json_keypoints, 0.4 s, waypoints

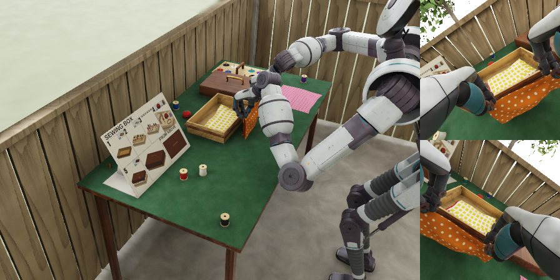R 696 -102 141, -1 3 -100, 100 -1 -1, 0, tips 21 42 153, 31 60 154, 6 57 153. L 695 84 148, 0 -4 -100, -100 1 0, 0, tips 20 -51 153, 31 -62 154, 6 -61 154. Base. Camera 118 1625 1158, 36 -73 -58, -89 -45 1
{"right": {"points": [696.7, -105.9, 260.8, 686.0, -102.3, 140.9, 706.0, -102.4, 140.8], "thumb": [21.0, 42.4, 152.7], "index": [31.5, 59.9, 154.1], "middle": [5.6, 57.2, 153.2]}, "left": {"points": [694.9, 89.4, 268.1, 685.2, 84.4, 148.2, 705.2, 84.2, 148.2], "thumb": [20.2, -51.4, 153.2], "index": [30.5, -61.5, 154.5], "middle": [5.7, -61.4, 154.1]}, "base": [0.0, 0.0, 0.000]}

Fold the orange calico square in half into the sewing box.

{"right": {"points": [716.1, -106.5, 247.5, 705.3, -102.9, 127.7, 725.3, -103.1, 127.5], "thumb": [23.1, 61.3, 146.4], "index": [29.1, 46.9, 148.4], "middle": [6.2, 53.3, 151.1]}, "left": {"points": [717.1, 89.2, 253.3, 707.3, 84.1, 133.4, 727.3, 84.1, 133.4], "thumb": [24.1, -73.4, 144.5], "index": [28.9, -47.3, 148.4], "middle": [6.4, -55.4, 151.0]}}
